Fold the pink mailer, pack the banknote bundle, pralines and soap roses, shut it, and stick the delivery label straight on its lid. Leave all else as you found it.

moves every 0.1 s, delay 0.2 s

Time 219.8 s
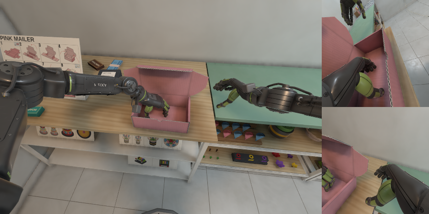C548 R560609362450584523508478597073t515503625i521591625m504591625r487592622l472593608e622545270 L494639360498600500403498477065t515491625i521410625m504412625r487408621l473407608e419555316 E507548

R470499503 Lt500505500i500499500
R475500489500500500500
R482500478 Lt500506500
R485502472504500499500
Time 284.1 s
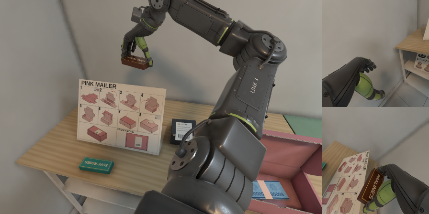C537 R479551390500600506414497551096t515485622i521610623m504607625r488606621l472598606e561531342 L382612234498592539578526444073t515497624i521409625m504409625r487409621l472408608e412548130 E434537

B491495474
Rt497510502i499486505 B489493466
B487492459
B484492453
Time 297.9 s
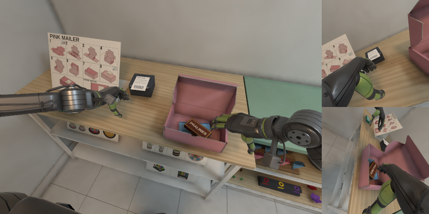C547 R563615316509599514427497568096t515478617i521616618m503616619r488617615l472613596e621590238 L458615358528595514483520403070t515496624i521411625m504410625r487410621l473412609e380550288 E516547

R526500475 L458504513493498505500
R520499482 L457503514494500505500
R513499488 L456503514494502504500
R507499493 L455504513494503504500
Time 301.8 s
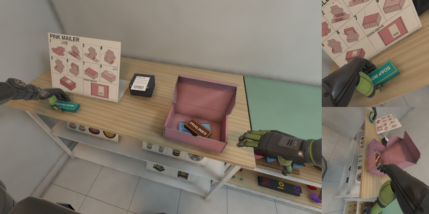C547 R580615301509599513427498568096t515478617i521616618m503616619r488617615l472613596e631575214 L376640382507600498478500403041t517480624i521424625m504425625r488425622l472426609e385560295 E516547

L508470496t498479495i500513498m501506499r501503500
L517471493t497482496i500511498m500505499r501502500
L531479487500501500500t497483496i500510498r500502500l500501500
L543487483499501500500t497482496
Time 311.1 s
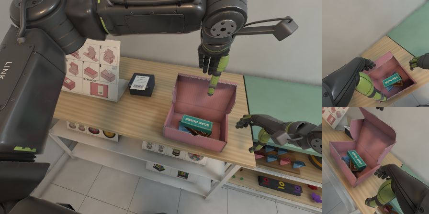C547 R575614320479598507489491599075t515501624i521591625m504591625r488592621l473590609e623590229 L539566342501600492468493405091t515506625i521400625m504401625r487400622l473401605e453523323 E516547

R495499513498515508500 L505499530496500503500e523503497
R495499513498516507500 L502499515
R495499513498516507500 L499499504
R495499514498515508500
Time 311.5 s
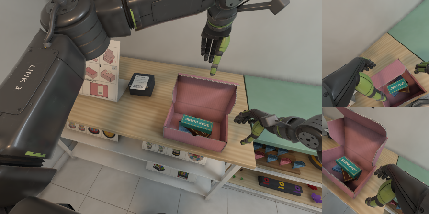C547 R573614327469595509513495599075t515502624i521592625m504591625r488592621l473590609e618595234 L543565358495598483469482407091t515506625i521400625m504401625r487400622l473402605e464525322 E516547

R496500513498513507500
R497500508499508504500
hold
R499499499500501500500
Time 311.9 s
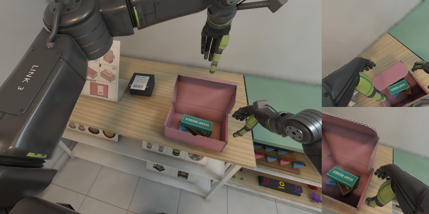C547 R571614333461591514535501594075t515502624i521592625m504591625r488592621l473590609e614600240 L543565359495598483469483407091t515506625i521400625m504401625r487400622l473402605e464525322 E516547

hold
hold
hold
hold
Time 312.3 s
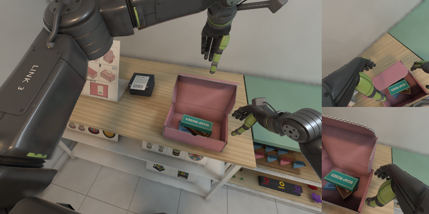C547 R571614334460591515538502592075t515502624i521592625m504591625r488592621l473590609e613600240 L543565359495599484469483407091t515506625i521400625m504401625r487400622l473402605e464525322 E516547

R498498500
R497498500
hold
R498499499
hold
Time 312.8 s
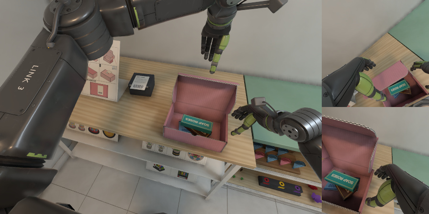C547 R571614334460591515538502593075t515502624i521592625m504591625r488592621l473590609e613600241 L543565359495599484469483407091t515506625i521400625m504401625r487400622l473402605e464525322 E516547

hold
R494505502 L498511499
R489511504 L498525498500499500500
R490514504 L497533498
R495512502 L497533498
R498507499 L496528492
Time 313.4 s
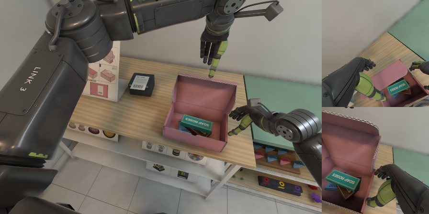C547 R568617335460591515538502593075t515502624i521592625m504591625r488592621l473590609e611602242 L543570359495598483469483406091t515506625i521400625m504401625r487400622l473402605e463527323 E516547

L495521486
L492513481e490501502
R497506499500500499500t498501500 L490506477e489497501
L490504476e490498501
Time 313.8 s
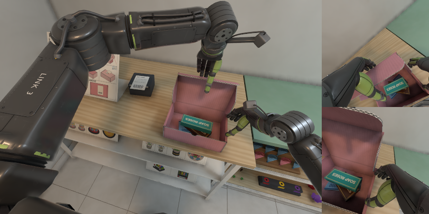C547 R568619336460590514538502593075t517501624i521592625m504591625r488592621l473590609e610603242 L542583356495599484470483406091t515506625i521400625m504400625r487400622l473402605e460533326 E516547

Rt497502501 L491506475499500501500e492498500
L491509476498500502500i500501500e495499500
Rt497503501 L491513477t500499500i500501500r500503500l499501500e496503501
L494518484498500501500t500493501i500505501m500503500r500505500l499503501
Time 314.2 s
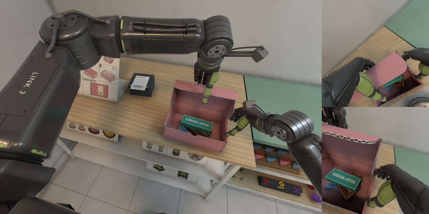C547 R568619336460591514537503593076t516501624i521592625m504591625r488592621l473590609e610603242 L538586346495599484470483406092t515506625i521399625m504399625r487400622l473402605e456532326 E516547

Rt496503500 L497522492
L499522497500500500500t500494501i500505501r500503500
L499522500503500499500t500493501r501500500
L499519502508500497500m500502501r501500500l500498499
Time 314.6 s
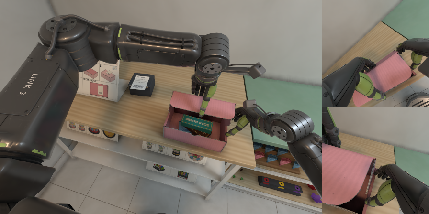C547 R568619336460591514537503593075t516502625i521592625m504591625r488592621l473590609e610603243 L536593339493598482470481407089t515504625i521401625m504401625r487404622l473407608e455535327 E516547

L499516502513500495500i500503500m500502500
Rt496503500 L499515502515500494500t500496500
L499515503516500494500l499497499
L499514503516500494500t500496500i500502500m500501500l499498499
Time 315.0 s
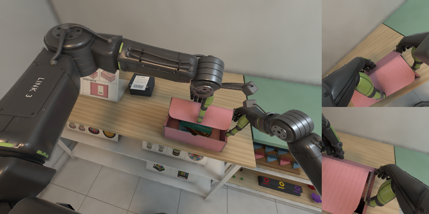C547 R568619336460591513537503593075t516502625i521592625m504591625r488592621l473590609e610602243 L537601340497600494469493405082t515500625i521404626m504403626r488405622l473409608e454538328 E516547

L499514501515500493500t500496500i500502500m500502500l499499500e503510501
L498514498514500493500t500496500i500502500e503511501
L497514495513500494500t500496500i500502500m500502500l499499500e504513501
L497514493511500496500t500495500i500502500m500502500l500501500
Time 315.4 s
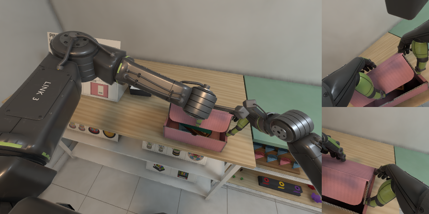C547 R568619336460591513537503593075t516502625i521592625m504591625r488592621l473590609e610603243 L537608341507598516469517406077t515498625i521407626m504405625r488405622l473409609e454542328 E516547

R498504499t496503500 L497513493507500498500i500504500m500503500
R498494499 L497508495497499502500
R498481499t495504499 L498504495488499506500
R498471499t500501500 L497502493484500507500
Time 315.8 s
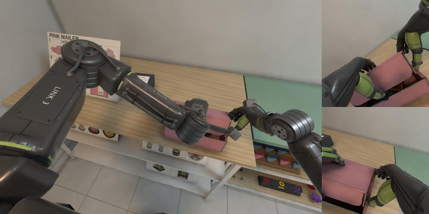C547 R568619336460591513537503593075t515502624i521592625m504591625r488592621l473590609e610602243 L536613339513594531471533410075t515496625i521406625m504406625r488405622l473410609e456547329 E516547

R499471498t503498500 L496504490483500507500e498494500
R499481498 L495505488486500505500t500496500i500504500m500504500l500502501e498495500
L496507489490500503500t500495500i500504500m500505500l499500500
Rt501499500 L496511491493500502500t500494499i500505500m500505500
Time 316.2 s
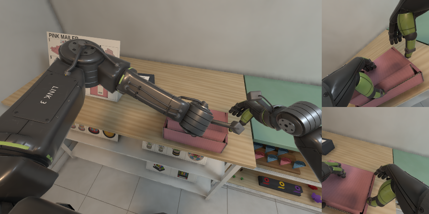C547 R567610336460591514538502593073t513504624i521592625m504591625r488592621l473590609e611600246 L535615335503599511470511405071t516493625i521409625m504407625r488405622l473410609e455546328 E516547

L497510494t500493499i500506500m500507500r500501500l500499500
L498506497t499506500i500499500m500504501r499507500l501500500
Lt499508500l501500500
Li500496500r500505500
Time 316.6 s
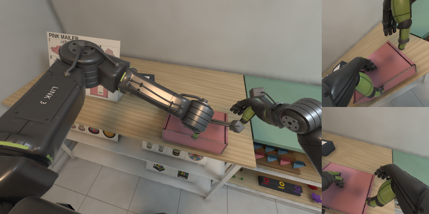C547 R568608336460591514538502593074t515503624i521592625m504591625r488592621l473590609e611599246 L534619331500600500469500405059t516487624i521415625m504411625r488405622l472410609e455547328 E516547

Ll499499500
L499500499
L499492499
L499482499
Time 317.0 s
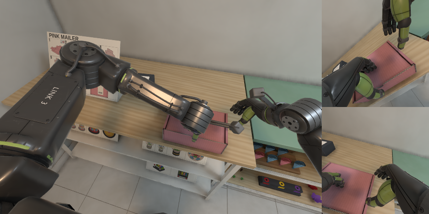C547 R568608336460591514538502593074t515503624i521592625m504591625r488592621l473590609e612599246 L534619331500600501469501405068t515494624i521412625m504411625r488411622l473410609e455547328 E516547

L499476500
L498477499m500499500
L498485499
hold
